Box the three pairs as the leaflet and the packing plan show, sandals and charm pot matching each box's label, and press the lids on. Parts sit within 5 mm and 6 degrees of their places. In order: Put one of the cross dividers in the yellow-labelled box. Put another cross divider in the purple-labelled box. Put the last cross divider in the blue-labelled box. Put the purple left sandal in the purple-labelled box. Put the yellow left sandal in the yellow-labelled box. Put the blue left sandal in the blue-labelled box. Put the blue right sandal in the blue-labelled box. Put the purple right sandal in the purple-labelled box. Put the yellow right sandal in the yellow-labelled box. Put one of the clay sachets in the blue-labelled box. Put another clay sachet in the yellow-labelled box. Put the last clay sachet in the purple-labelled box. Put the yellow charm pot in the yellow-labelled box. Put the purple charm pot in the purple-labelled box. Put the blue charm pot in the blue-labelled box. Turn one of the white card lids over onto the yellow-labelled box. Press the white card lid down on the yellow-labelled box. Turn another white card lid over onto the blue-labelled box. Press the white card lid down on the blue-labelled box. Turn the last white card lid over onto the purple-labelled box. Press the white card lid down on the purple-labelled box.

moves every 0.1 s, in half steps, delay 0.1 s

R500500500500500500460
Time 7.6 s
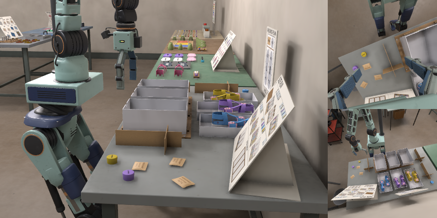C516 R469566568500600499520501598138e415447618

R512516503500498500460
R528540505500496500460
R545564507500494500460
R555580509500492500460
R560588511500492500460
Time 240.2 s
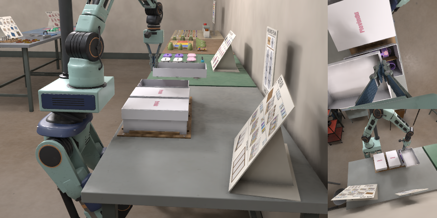C516 R487577714501600501400501509001e453463646

R395532503
R417542503
R454546501
R485544500
R500526500
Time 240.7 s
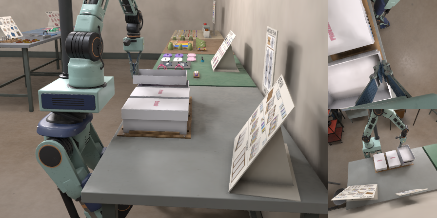C516 R465588714500600500400500509001e445462648

hold
hold
R503504499500498500514
hold
R502504501500500500500
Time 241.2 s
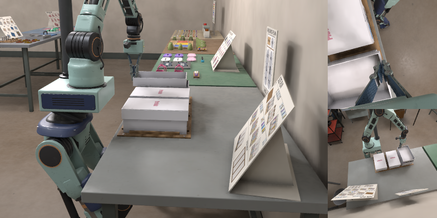C516 R465590714500600500400500508006e446463650

R500500500
hold
hold
hold
hold
R500468500
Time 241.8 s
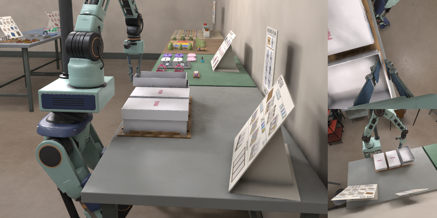C516 R466590714500600500400500509020e446463650

R499438502498498499500e482480475
R494432504492484499500
R489446506484468496540
R490464509477454493500
R488480508471444492500
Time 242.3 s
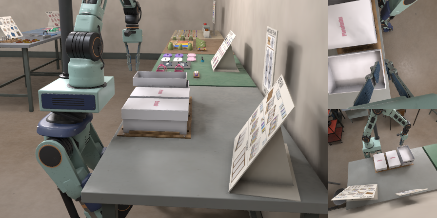C516 R464576715503600493400503491022e443461647

R487488512468440494500
R486490514468440494500
R483492515465440495500
R481496514465440495500
R481498514465442495500
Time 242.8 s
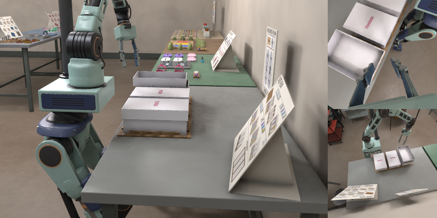C516 R460572719520593469421496439060e441470660

R481498514464442494500
R487502512462444493500
R493504508461446495500
R495506507459444494500
R496510505459446494500e459540531
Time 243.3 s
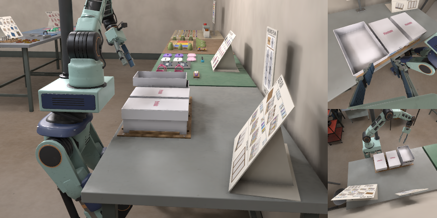C516 R457572722545577455462471412060e434482673

R494512504457450494500
R493514506454450490500
R496518505454450490500
R496522505453452489500
R498524506451454487500
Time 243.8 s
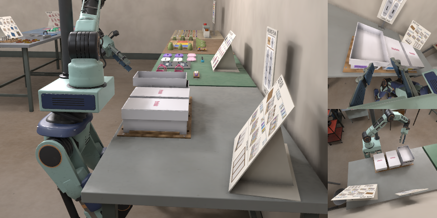C516 R455577724575550457503432427060e421496681

R498528506451454487500
R497530503450456484500
R498534504449458482500e472552517
R498538506449462477500e489566521
R498540504450464475500e494568519
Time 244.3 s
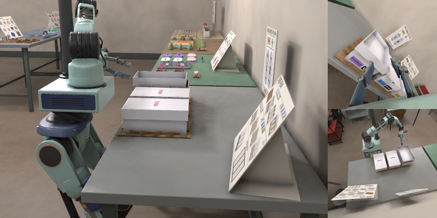C516 R454586725595518475511405472060e414511687

R501540503455468478500e492560514
R499536502463474481500e500552511
R499520502479486489500e504530506
R500506500e504508502
hold
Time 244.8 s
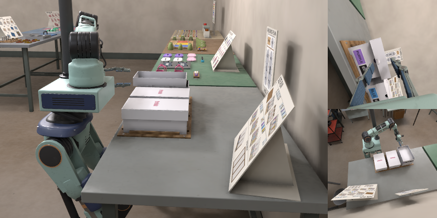C516 R454593726600500491500400500060e413522689

hold
R516504502502500501500e498496499
R532508502e494494498
R534506501502500501500e501492498
R529502499e501490498
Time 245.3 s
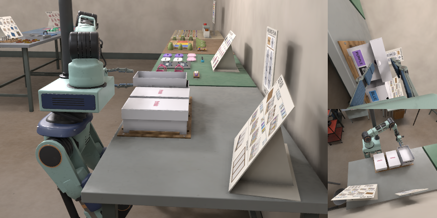C516 R459594726600500491500400499060e413521689

R518500499e499490497
hold
R500498500
R500498500500500500479
hold
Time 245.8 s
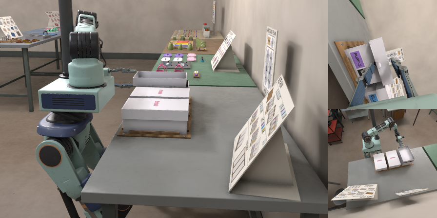C516 R462594725600500491500400499060e413520689

R500500500
hold
hold
hold
R500480500509500499500
R500460500520500499500
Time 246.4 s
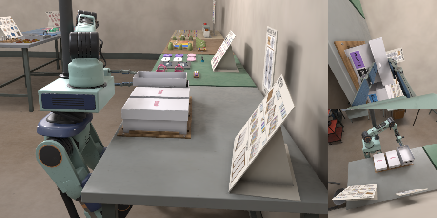C516 R462594725600500491500400498041e413520689

R503454499542500498500
R503460499562500497500e512462492
R502462501571500494500e510466491
R504462502576500494500e500468489
R503466499576500494500e496468488
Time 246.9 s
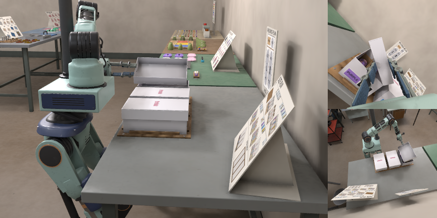C516 R462582725600502492498413450041e415510686

R503468499576500494500e498470488
R502474501576498494500e504476491
R502478501576498494500e507482494
R503484499576500494500e502490496
R504492500577500492500
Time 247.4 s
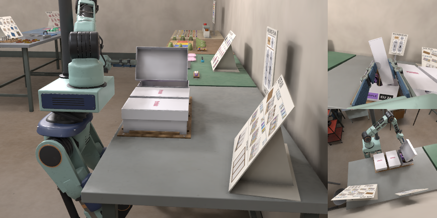C516 R463575725600502494495469405041e415502684

R502498501577498492500e502502501
R502502501576498494500
R503508499574498493500
R502514501575498491500e495520507
R502520501577498492500e504526510
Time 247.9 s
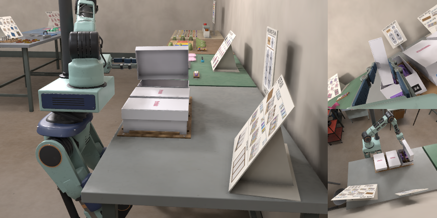C516 R464576725600498496497546412041e414504684

R503524499577498492500e502530512
R503528499577498492500
R502532501577498492500
R502536501577500492500e504542512
R502536501572500492500e506544513
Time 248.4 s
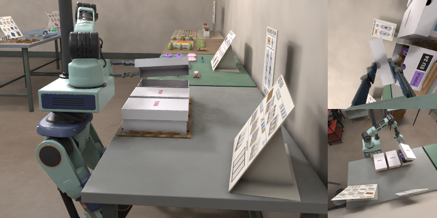C516 R464583725600494494503591458041e413511687

R503532499561498494500
R501524498547498495500
R500514500527500498500
R500504500509500499500
hold
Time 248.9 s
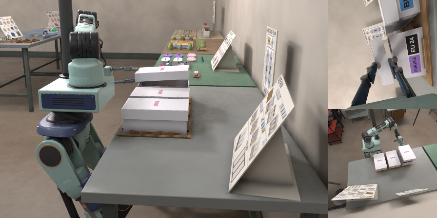C516 R465589725599493491507600500041e413520689

hold
R498504499498498499500
R497508497
R499516497
R500522500
